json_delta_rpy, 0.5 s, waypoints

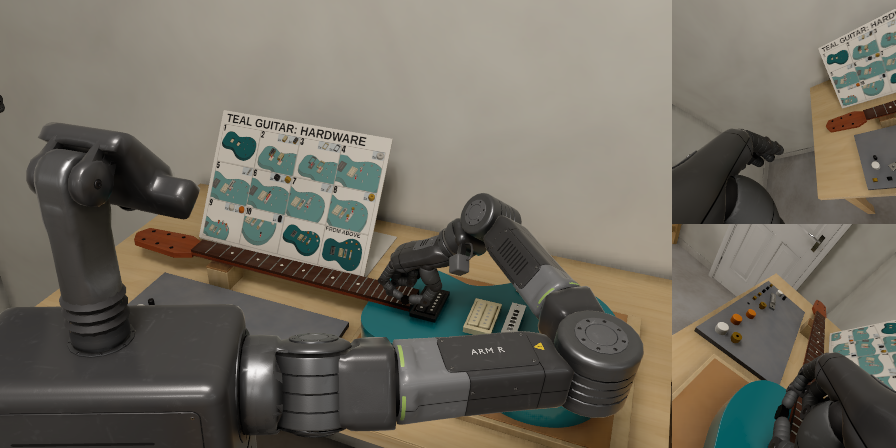R 407 -362 106, 5 11 -99, 39 91 12, 3, tips 18 34 106, 18 59 108, 6 45 63, -10 42 56, -22 42 51. L 389 268 460, 1 -1 -100, -100 0 -1, 96, tips 15 12 123, 21 -106 124, 4 -106 125, -13 -107 122, -28 -104 102. Base. Camera -529 -263 817, 86 2 -51, 1 -100 -2

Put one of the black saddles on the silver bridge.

{"right": {"position": {"x": 2.2, "y": -148.5, "z": -1.4}, "rotation": {"roll": 0.0, "pitch": 0.0, "yaw": 0.5}, "grip": 0.00, "thumb": {"thumb_x": 0.7, "thumb_y": 4.5, "thumb_z": -2.7}, "index": {"index_x": 1.1, "index_y": -5.9, "index_z": -2.8}, "ring": {"ring_x": -0.2, "ring_y": 0.2, "ring_z": -0.1}, "little": {"little_x": 0.4, "little_y": 0.0, "little_z": -0.2}}, "left": {"position": {"x": 0.0, "y": -0.6, "z": 0.1}}}
